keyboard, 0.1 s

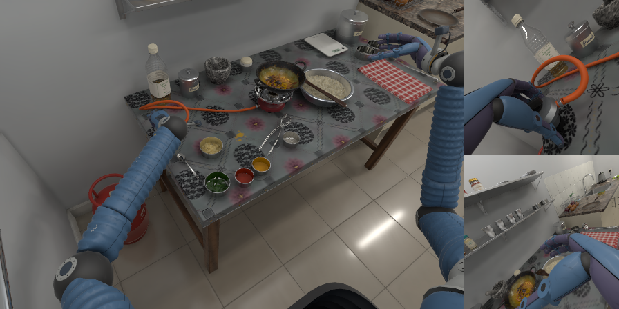R 465 435 797, -79 35 50, 54 1 84, 116, tips 15 -27 139, 23 111 142, 6 111 142, -11 112 137. L -226 827 790, -14 94 30, 57 32 -75, 72, tips 14 -1 145, 23 -88 142, 6 -87 142, -10 -82 138. Camera 1633, 4 77 64, 100 -5 0

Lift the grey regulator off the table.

L> a1 f3 w1 x15 thumb 0 9 0 index 0 -7 1 middle 0 -5 1
